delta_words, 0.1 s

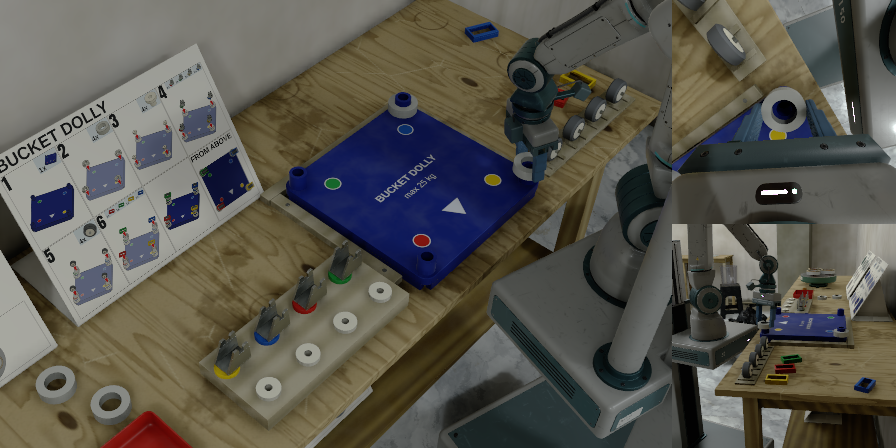R 360 1124 1235, 13 99 3, 30 -1 -95, 56. Base. Camera 1200, 1 72 69, 100 -1 0

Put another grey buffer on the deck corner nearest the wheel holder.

R down 6 close 14
